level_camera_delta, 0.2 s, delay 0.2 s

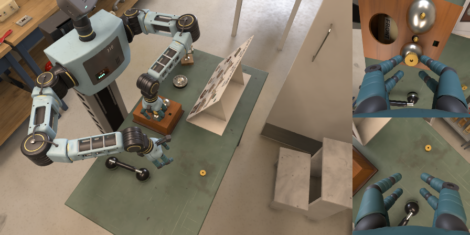R -95 949 411, 40 91 12, 30 0 -96, 36, tips 19 -26 131, 19 26 131, -19 26 131, -19 -27 131. L -148 979 626, 0 100 0, 97 0 -25, 34, tips 19 25 131, 19 -25 131, -19 -24 131, -19 24 131. Base. Camera 1953, -4 85 53, 100 5 0

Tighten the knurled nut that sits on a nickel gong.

R500500500500500500499t500500500i500500500m500500500r500500500 L517500503500393500499t500500500i500500500m500500500r500500500 B500500500
